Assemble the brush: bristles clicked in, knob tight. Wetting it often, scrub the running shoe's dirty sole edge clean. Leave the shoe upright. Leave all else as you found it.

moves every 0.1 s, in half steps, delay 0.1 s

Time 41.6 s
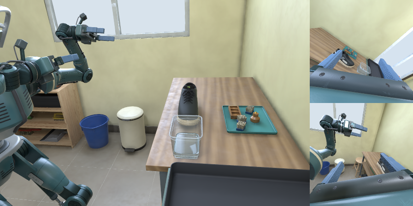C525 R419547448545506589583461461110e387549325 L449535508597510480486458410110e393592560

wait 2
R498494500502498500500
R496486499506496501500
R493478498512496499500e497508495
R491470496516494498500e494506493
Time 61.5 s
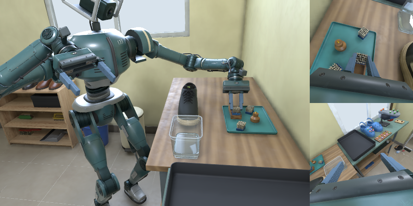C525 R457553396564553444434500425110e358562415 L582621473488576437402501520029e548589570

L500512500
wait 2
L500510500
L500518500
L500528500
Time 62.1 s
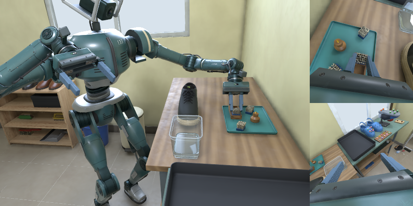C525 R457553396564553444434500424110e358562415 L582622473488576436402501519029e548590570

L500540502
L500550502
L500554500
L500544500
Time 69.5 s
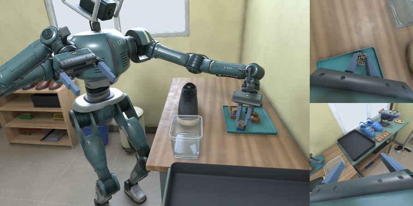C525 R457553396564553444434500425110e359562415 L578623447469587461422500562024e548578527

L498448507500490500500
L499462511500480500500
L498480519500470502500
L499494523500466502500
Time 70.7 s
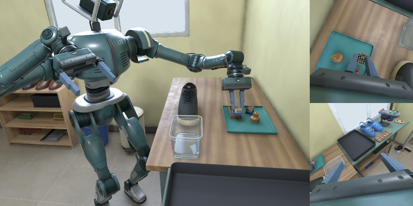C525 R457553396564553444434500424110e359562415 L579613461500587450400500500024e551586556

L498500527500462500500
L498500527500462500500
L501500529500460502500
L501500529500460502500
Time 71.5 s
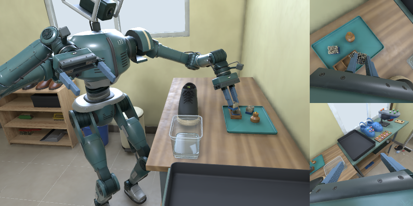C525 R457553396564553444434500425110e359562415 L579612473528586458417500445024e550587567

L497502530500462500500
L499500529500462500500
L499500531500462500500
L497500532500462500500
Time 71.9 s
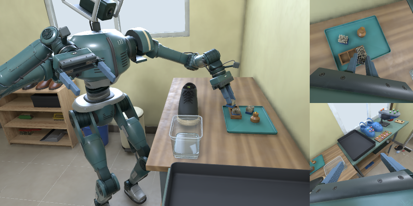C525 R457553396564553444434500424110e358562415 L578612479537586466433500426024e549588569

L497500532500462500500
L497500532500462502500
L497500530500462502500
L497500530502464500500
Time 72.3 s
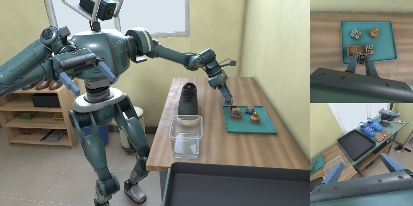C525 R457553396564553444434500425110e358562415 L578612487546587480460499408024e549589569

L496502526502470500500e504494499
L498502517500478500500e507484502
L499498511500488500500
L499498504500496500500
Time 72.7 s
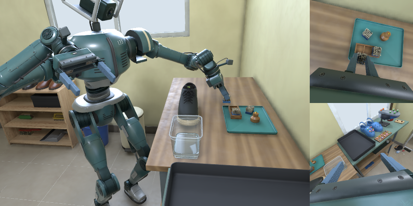C525 R457553396564553444434500425110e359562415 L578612491549587489478500402024e550587569

hold
hold
L510502498
L520504497500498500500
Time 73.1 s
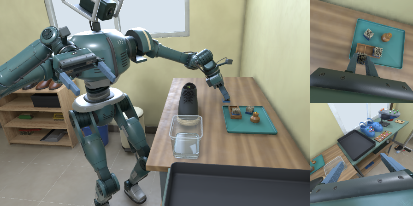C525 R457553396564553444434500424110e359562415 L578612492549587490480500402024e550587569

L532508496
L540512494
L534522496
L522528497
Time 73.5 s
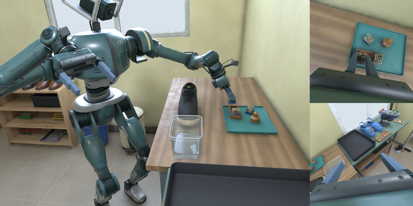C525 R457553396564553444434500425110e358562415 L585615490549587491481500402024e550587568

L510526498
L504520499
hold
hold
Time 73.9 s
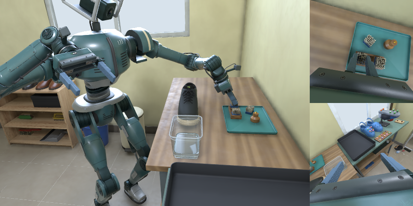C525 R457553396564553444434500425110e358562415 L587620490549587491481500402024e549588568

hold
L500502500
L498504500
L498508500
L500510500
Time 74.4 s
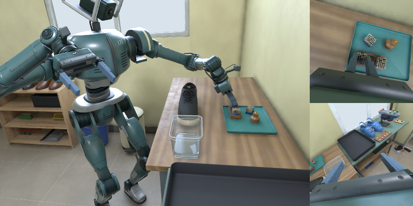C525 R457553396564553444434500425110e358562415 L587620490549587491481500402024e549588568

L500512500
L500510500
L500510500
L500512500
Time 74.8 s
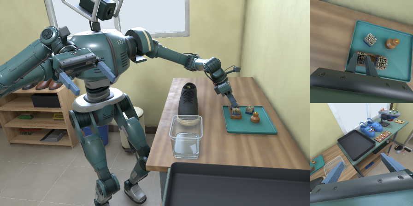C525 R457553396564553444434500424110e358562415 L587622490550586490481500402024e549589569

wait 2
L500506500
L498502500
L498498500
L496496501
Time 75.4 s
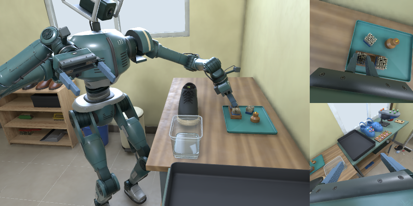C525 R457553396564553444434500425110e358562415 L586621490549587490481500402024e549589568

L498500500
L498508500
L500512500
L498512500
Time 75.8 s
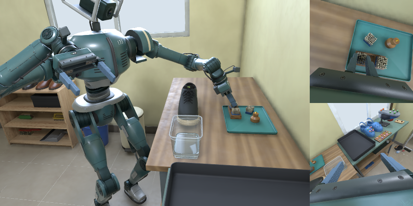C525 R457553396564553444434500425110e359562415 L586622490550586490481500402024e549589569

hold
hold
L500508500
L500502500
L502496500
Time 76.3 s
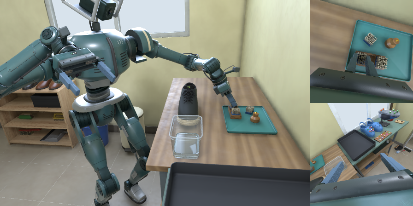C525 R457553396564553444434500424110e358562415 L586622490550586490481500402024e549589569

L504492499
L506494499
L504502499
L502508500
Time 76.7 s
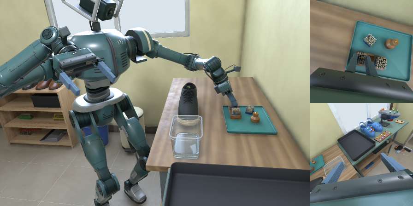C525 R457553396564553444434500425110e358562415 L587621490549587491481500402024e549589568

L502512500
L500510500
L500512502
hold
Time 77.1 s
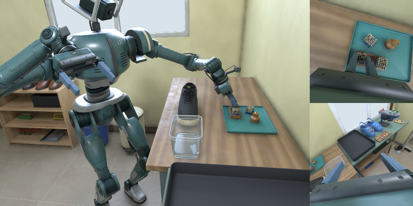C525 R457553396564553444434500424110e359562415 L587622490550586490481500402024e549589568

hold
L500506502
L500500502
L499498502
L497496505
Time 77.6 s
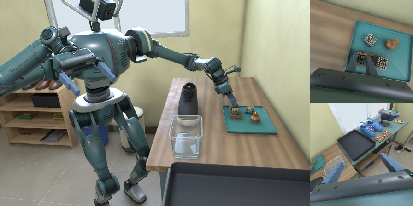C525 R457553396564553444434500425110e358562415 L587622490549587490481500402024e549589568

L497500505
L499508502
L500512500
L500512500
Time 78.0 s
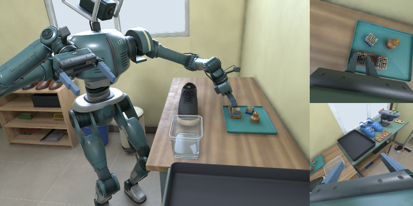C525 R457553396564553444434500425110e359562415 L587622491549586490481500402024e549589569

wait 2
L500508500
L500502500
L500496498
L499492496
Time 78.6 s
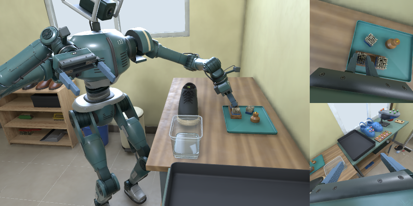C525 R457553396564553444434500425110e358562415 L587621491549587490481500402024e549589569

L499494494
L499502494
L499510496
L500512500
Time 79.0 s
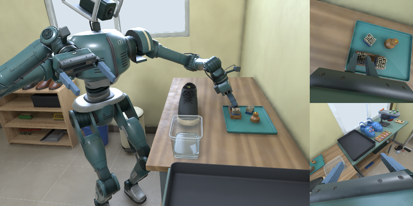C525 R457553396564553444434500425110e359562415 L586621490549587491481500402024e549589568

L500510500
L500512500
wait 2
L500508500
L500502502
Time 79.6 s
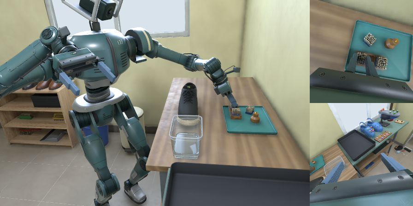C525 R457553396564553444434500424110e358562415 L586622490550586490481500402024e549589568

L499496502
L499492504
L499494506
L499502506
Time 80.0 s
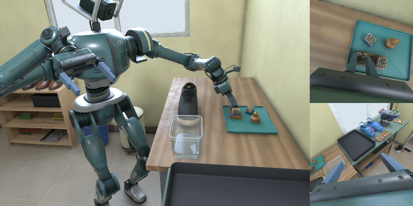C525 R457553396564553444434500425110e358562415 L586621490549587491481500402024e549588569

L499508502
L498512500
L500512500
L500512502
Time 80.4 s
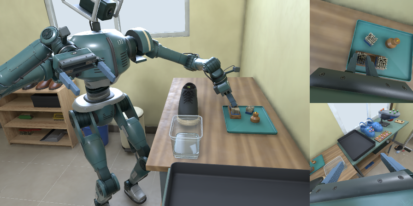C525 R457553396564553444434500425110e359562415 L586622491550586490481500402024e549589569

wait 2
L500508500
L500502500
L501496498
L503490497
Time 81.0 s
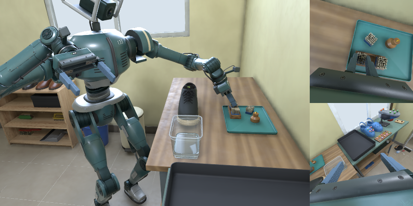C525 R457553396564553444434500424110e358562415 L586621491549586490481500402024e549589569

L505492495
L504502493
L503510495
L500516498
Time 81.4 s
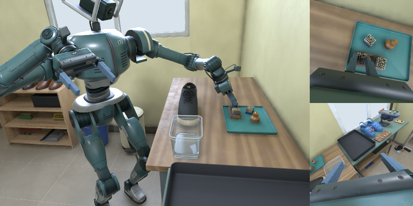C525 R457553396564553444434500425110e359562415 L587620490549587490481500402024e549589568

L500520500
L500522500
hold
hold
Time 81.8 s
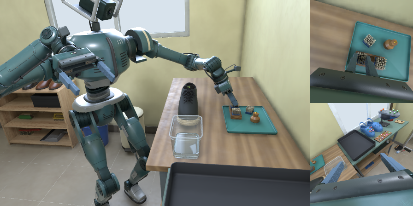C525 R457553396564553444434500424110e358562415 L587620490550586490481499402024e549589568

L500516500
L500512500
L498506499
L496500499
L496500501
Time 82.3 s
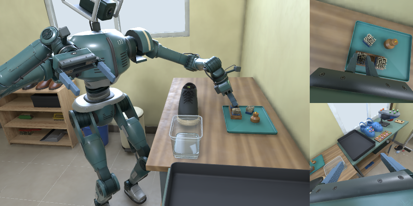C525 R457553396564553444434500425110e358562415 L587621490549587491481500402024e549589568

L494502501
L496510501
L500512500
L500510500
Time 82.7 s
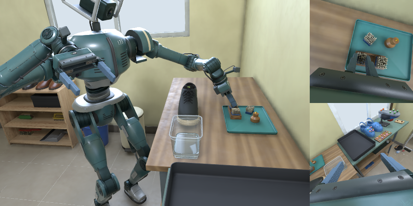C525 R457553396564553444434500425110e359562415 L586622490549586490481500402024e549589568

L500512500
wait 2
L500508500
L500502500
L502496501
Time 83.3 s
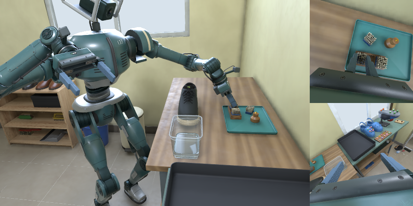C525 R457553396564553444434500424110e358562415 L586622490549586490481500402024e549589568

L505490503
L507492504
L505502505
L503510503
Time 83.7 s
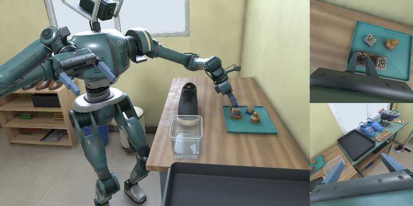C525 R457553396564553444434500425110e359562415 L587620490549587490481500402024e549588568

L503516503
L502518501
L502512500
L500512500
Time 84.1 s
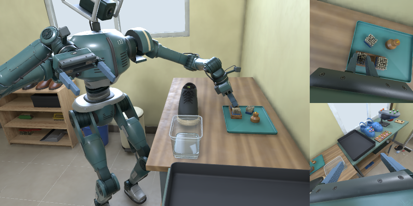C525 R457553396564553444434500424110e359562415 L587622491550586490481500402024e549589569

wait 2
L500506500
L500502500
L496496501
L494490499
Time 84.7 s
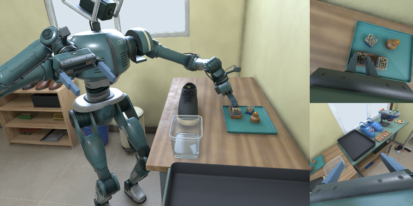C525 R457553396564553444434500425110e358562415 L587621491549587491481500402024e549589569

L492492500
L491502498
L496510499
L498516499
